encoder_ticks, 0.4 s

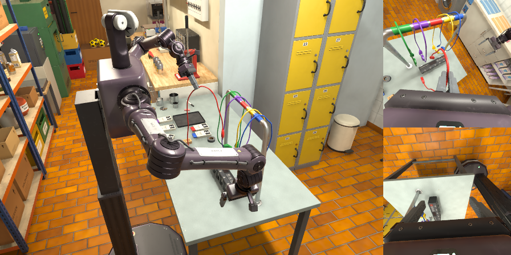R joints 90 86 -108 94 -69 20 8, 386 -423 1068, 0 37 -93, -100 -1 0, 110. L joints 103 70 -73 137 -68 16 -44, 400 107 1333, 31 -52 -79, -58 -77 28, 5. Torso joints 930. Base. Camera 26 -1089 1873, 23 82 -53, 96 -29 -3
3076,3025,816,3119,1262,2280,2136,110,3224,2843,1215,3605,1270,2235,1548,5,930,0,0,2048

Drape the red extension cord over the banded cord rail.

3076,3026,816,3120,1262,2280,2136,110,3363,2707,1271,3509,1222,2250,1778,0,930,0,0,2048
